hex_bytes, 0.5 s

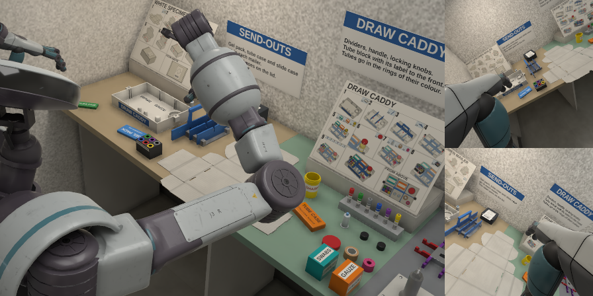R 24 694 1301, 0 100 0, 69 0 72, 119, tips 21 -45 130, 30 160 131, 6 161 131. L -526 750 1408, 3 100 -3, -67 0 -74, 119, tips 21 44 130, 30 -159 131, 6 -160 132. Base. Camera 1963, 4 56 83, 100 -7 0

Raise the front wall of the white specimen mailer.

80080080080080080000080080080080080080080080080081156FA257B991F76E000800800800800800800800800800800800800
